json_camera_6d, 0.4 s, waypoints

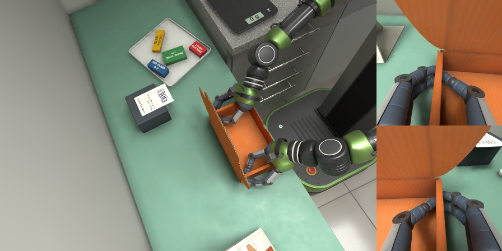R 96 -32 907, -68 53 51, -40 -85 34, 5, tips 0 -11 143, 12 12 146, -12 10 145. L 183 150 818, -65 58 49, -39 -81 45, 5, tips 0 11 144, 12 -12 146, -12 -11 145. Base. Camera 1656, -13 -39 -91
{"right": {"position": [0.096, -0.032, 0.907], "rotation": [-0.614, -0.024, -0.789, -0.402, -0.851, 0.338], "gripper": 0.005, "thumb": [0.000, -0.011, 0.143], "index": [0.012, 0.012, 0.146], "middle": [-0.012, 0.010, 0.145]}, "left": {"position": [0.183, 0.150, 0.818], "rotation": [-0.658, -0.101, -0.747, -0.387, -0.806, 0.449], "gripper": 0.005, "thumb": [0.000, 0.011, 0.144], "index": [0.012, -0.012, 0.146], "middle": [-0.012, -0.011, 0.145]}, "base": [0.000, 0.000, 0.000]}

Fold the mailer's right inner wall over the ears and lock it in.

{"right": {"position": [0.047, -0.001, 0.900], "rotation": [-0.634, -0.061, -0.771, -0.418, -0.812, 0.408], "gripper": 0.005, "thumb": [0.000, -0.012, 0.143], "index": [0.012, 0.013, 0.146], "middle": [-0.012, 0.012, 0.144]}, "left": {"position": [0.142, 0.174, 0.813], "rotation": [-0.627, -0.058, -0.777, -0.421, -0.813, 0.401], "gripper": 0.005, "thumb": [0.000, 0.011, 0.144], "index": [0.012, -0.013, 0.146], "middle": [-0.012, -0.012, 0.145]}, "base": [0.000, 0.000, 0.000]}
